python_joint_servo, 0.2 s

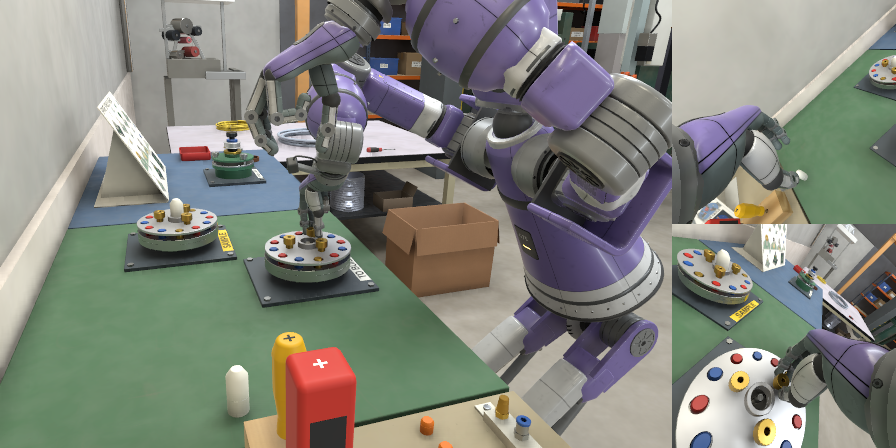R joints 151 17 -115 104 -76 106 -15, 464 -104 84, -1 0 -100, 3 -100 0, 11, tips 7 33 123, 25 60 126, 6 59 124, -10 44 56. L joints 152 46 -79 85 89 -92 31, 568 212 321, 0 0 -100, -99 17 0, 44, tips 15 -17 124, 24 -76 126, 6 -76 125, -10 -40 66. Torso joints 330. Base. Camera 702 799 436, -28 -90 -34, -96 29 2
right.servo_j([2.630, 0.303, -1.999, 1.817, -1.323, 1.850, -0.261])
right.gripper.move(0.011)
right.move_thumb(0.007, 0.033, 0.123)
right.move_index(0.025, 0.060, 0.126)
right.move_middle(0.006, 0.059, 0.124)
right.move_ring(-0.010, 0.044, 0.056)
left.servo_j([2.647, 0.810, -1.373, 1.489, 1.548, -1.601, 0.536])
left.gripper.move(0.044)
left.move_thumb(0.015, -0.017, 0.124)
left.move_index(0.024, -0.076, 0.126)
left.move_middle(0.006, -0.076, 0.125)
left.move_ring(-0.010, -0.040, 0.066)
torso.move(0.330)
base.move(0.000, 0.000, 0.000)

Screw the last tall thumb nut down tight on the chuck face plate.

right.servo_j([2.629, 0.300, -1.998, 1.804, -1.316, 1.855, -0.257])
right.gripper.move(0.013)
right.move_thumb(0.007, 0.032, 0.123)
right.move_index(0.024, 0.060, 0.125)
right.move_middle(0.006, 0.061, 0.124)
left.servo_j([2.555, 0.847, -1.395, 1.499, 1.473, -1.520, 0.545])
